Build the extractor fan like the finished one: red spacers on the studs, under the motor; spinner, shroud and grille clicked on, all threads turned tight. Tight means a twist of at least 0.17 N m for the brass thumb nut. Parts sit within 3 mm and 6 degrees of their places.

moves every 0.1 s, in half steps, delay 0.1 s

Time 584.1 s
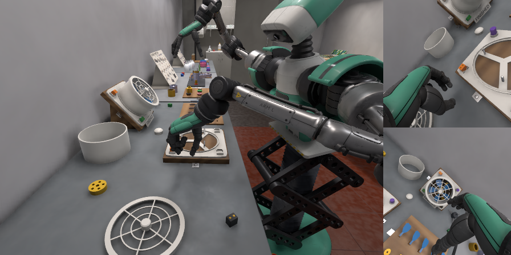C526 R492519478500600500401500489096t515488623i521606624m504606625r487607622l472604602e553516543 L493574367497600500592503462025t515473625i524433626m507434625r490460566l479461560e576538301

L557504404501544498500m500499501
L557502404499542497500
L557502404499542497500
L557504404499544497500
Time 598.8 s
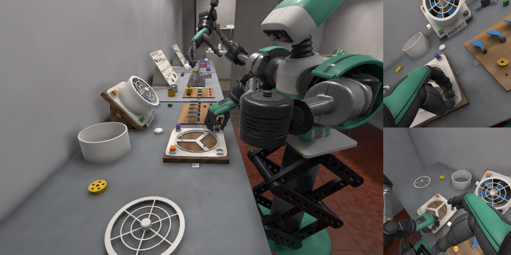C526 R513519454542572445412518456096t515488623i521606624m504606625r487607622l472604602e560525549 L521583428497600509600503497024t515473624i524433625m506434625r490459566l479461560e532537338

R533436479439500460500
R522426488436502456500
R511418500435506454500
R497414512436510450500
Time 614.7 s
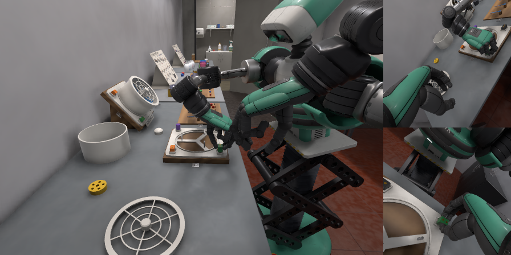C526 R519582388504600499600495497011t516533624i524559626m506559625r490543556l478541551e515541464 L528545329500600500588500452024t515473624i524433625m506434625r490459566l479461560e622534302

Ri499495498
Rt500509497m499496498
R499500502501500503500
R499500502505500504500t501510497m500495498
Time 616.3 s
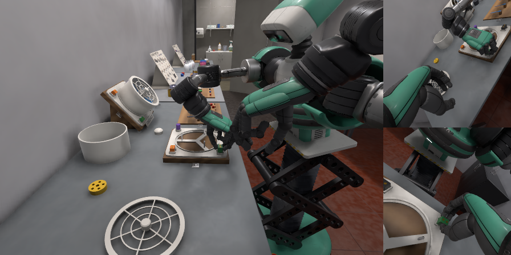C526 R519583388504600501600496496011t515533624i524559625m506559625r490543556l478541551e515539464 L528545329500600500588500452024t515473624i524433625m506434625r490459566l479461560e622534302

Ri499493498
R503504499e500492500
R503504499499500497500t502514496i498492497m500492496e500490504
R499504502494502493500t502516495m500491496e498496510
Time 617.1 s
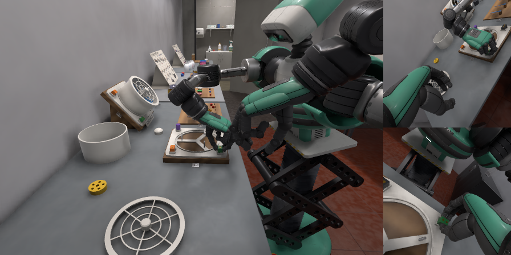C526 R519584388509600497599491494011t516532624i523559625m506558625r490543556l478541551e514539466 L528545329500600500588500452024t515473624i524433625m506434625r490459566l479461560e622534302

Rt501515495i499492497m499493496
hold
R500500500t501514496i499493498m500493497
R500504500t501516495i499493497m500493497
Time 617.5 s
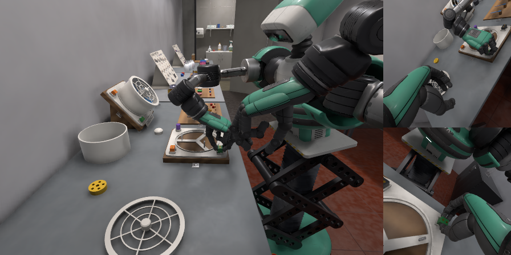C526 R519584388509600497599491494011t515532624i524558625m506558625r490543556l478541551e514539466 L528545329500600500588500452024t515473624i524433625m506434625r490459566l479461560e622534302

R499506502t501517495i499492497m500492497
Rt501516495
hold
R500502500t502515495
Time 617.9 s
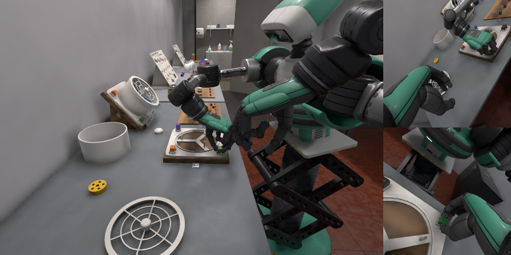C526 R519584388509600497599491494011t515533624i524558625m507559625r490543556l478541551e514540466 L528545329500600500588500452024t515473624i524433625m506434625r490459566l479461560e622534302

Rt502514496i498493498m499492497
Rt501508498i499496499m499496498
Rt500501500i500499500m500499500
Rt500499500i500501500m500501500
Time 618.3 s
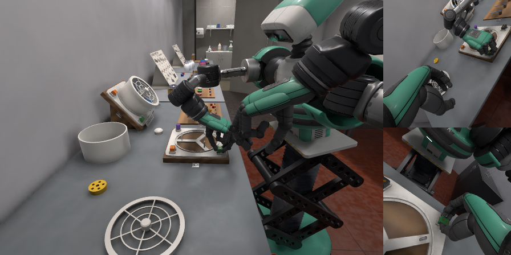C526 R519584388509600497599491494011t515533624i524559626m506559626r490543556l478541551e514540466 L528545329500600500588500452024t515473624i524433625m506434625r490459566l479461560e622534302

Rt500499500i500501500m500501500
Rt500498500i500502500m500502500
Rt500497500i500503500m500503500
Rt500495500i500506500m500506500r500499502l500499502
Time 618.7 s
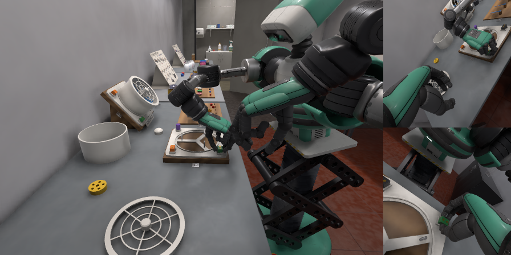C526 R519584388509600497599491494015t515531624i524561626m506561626r490543556l478541551e514540466 L528545329500600500588500452024t515473624i524433625m506434625r490459566l479461560e622534302

Rt500497500r500500504l501498505
Rt500499500r500499503l500499504
Rr500498506
Rm500500499r500498505l500500502
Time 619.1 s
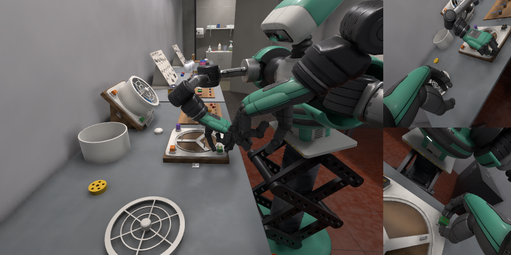C526 R519584388509600497599491494025t515527624i524566626m506567626r490542559l478540555e514540466 L528545329500600500588500452024t515473624i524433625m506434625r490459566l479461560e622534302

Rr500500503
Rr500500502
Rr500500502l500500502
hold
hold
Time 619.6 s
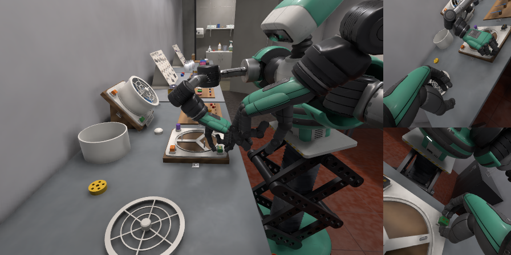C526 R519584388509600497599491494025t515527624i524567626m506567625r490541565l478540558e514540466 L528545329500600500588500452024t515473624i524433625m506434625r490459566l479461560e622534302

R500476500l501500501
R501454507499502502500e496474509
R503448536499508502500e491472548
R503462571501516503500i500499499m500501500l500499501e488482588
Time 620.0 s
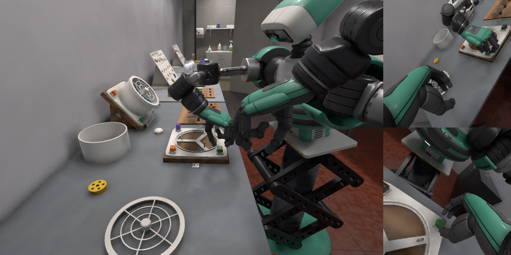C526 R519579389508600497599492493025t515527624i524567626m506567625r490541566l479540559e514537466 L528545329500600500588500452024t515473624i524433625m506434625r490459566l479461560e622534302

R504480597502524501500m500499500e492496620
R505494608502526501500e502502631
R506500613502528501500e516504634
R506502613502528501500i500502500m500501500e530502633
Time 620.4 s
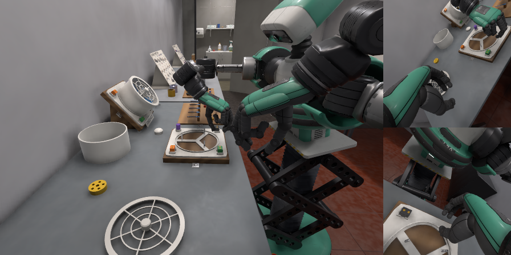C526 R520575409506600496597494477024t515527624i524565625m506566625r490541566l478539560e513535489 L528545329500600500588500452024t515473624i524433625m506434625r490459566l479461560e622534302

R506504613502528501500t500505499i499499500m500499500l500500499e541504627
R506504613502528501500t500501500i500500501m500500501l501500500e553504623
R504504612503528499500t501506499i499498500m500497499l501500499e564502617
R506504613503528499500t500499500i500499500m500499500l501500500e574500608
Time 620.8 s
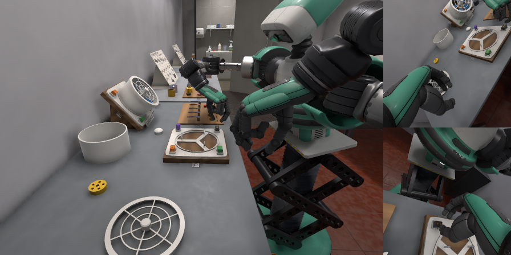C526 R522575432503600496591495458021t515529624i524566625m506566625r490541566l479539559e521536516 L528545329500600500588500452024t515473624i524433625m506434625r490459566l479461560e622534302

R506504611502526501500t500498501e583498599
R506504611504526502500m500501501e592498592
R504502612504528502500e600498582
R504502612503528499500t500501500i500501500e607496572
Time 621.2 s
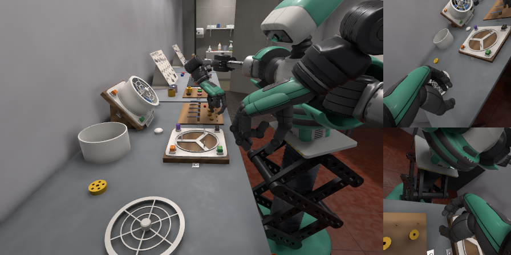C526 R523576455502600496581496441022t515528625i524565625m506565625r490541566l479539559e539536537 L528545329500600500588500452024t515473624i524433625m506434625r490459566l479461560e622534302

R504502612503528499500t500501500i500500501
R504502612504526502500
R506504611504526502500i500499500
R505504610504528500500m500499500
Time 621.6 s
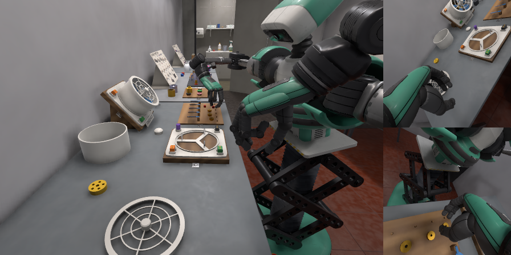C526 R524577479500600497567498426021t515529625i524565626m506565626r490541566l479539559e562535550 L528545329500600500588500452024t515473624i524433625m506434625r490459566l479461560e622534302

R505502610503528499500
R505504610503526499500
R504508601504524502500e572500504
R504516586504522502500
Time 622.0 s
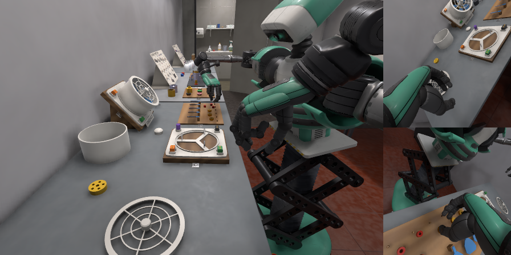C526 R526577502500600498551498414021t515529625i524564625m506564626r490541566l479539559e582533554 L528545329500600500588500452024t515473624i524433625m506434625r490459566l479461560e622534302

R500526552
R500534522503504499500
R498526504 L500500500
hold
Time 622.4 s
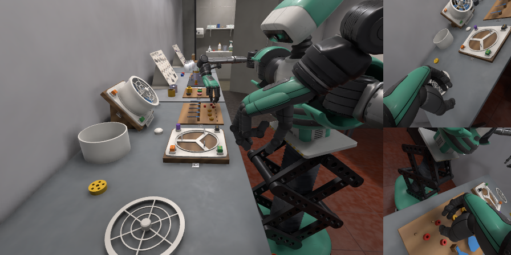C526 R526583511500600500544500410021t515529625i524564625m506564626r490541566l479539559e590533554 L528545329500600500588500452024t515473624i524433625m506434625r490459566l479461560e622535302

R501500498500500500500
hold
R500502500
R499514497
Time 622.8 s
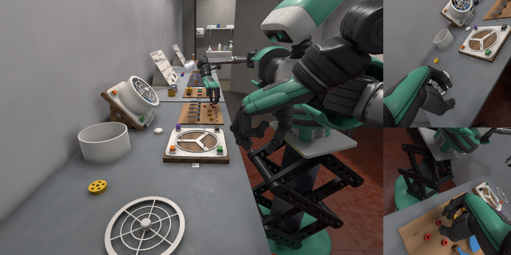C526 R526583511500600500544500410021t515529625i524564625m506564626r490541566l479539559e590533554 L528545329500600500588500452024t515473624i524433625m506434625r490459566l479461560e622534302

R502528496
R502534496
R501530498t500504500i500497500m500497500
R500518500499500502500t500506500i500495500m500494500
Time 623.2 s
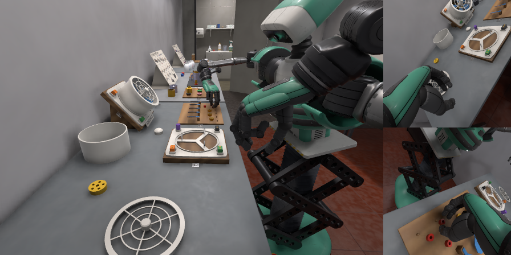C526 R526589510500600500545500410020t515529625i524564625m506564626r490541566l479539559e590533554 L528545329500600500588500452024t515473624i524433625m506434625r490459566l479461560e622535302

Rt500506500i500495500
R500502500t500504500m500498500
Rt501507498i500497499m500497499
Rt501512496i499495498m500495497r500500497l500501498
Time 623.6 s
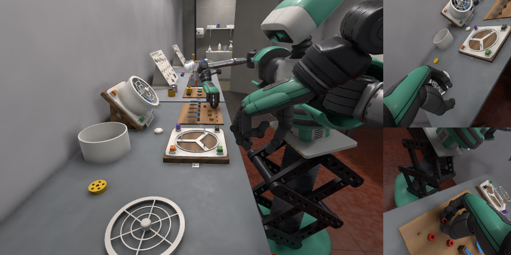C526 R526590510500600500545500410011t515533625i524559625m506559626r490541566l479539559e590533554 L528545329500600500588500452024t515473624i524433625m506434625r490459566l479461560e622534302

Rt501516495i499493498m499492497l500500497
Rt501513496i499492498r500500497
R500498500m500495498r500500497l501500498
R500492500i498491497m500498499r500500497l501501498
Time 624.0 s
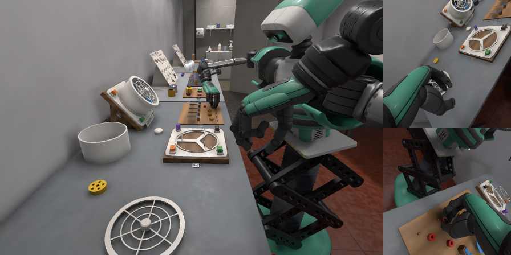C526 R526590510500600500545500410003t514538624i524559626m505554624r490541563l479539556e590533554 L528545329500600500588500452024t515473624i524433625m506434625r490459566l479461560e622535302

R500482500i497490497l501501498
R502474501t502510497i498492497m500499500r500500497l500500498
R502470501t502509497l500500498
R500470500t502507498i499493498m501500500r500501497l500500498
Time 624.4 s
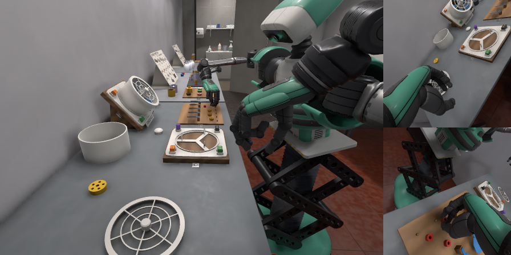C526 R526586510500600500544500410004t514538624i524559626m506554624r490540559l479540554e590533554 L528545329500600500588500452024t515473624i524433625m506434625r490459566l479461560e622535302

R500472500t502506498i498494498l500501498
R500482500t502505498
R500492500t502504499m500500501r499501499
Rt501503499i499495498m500502501r499501501l500501501
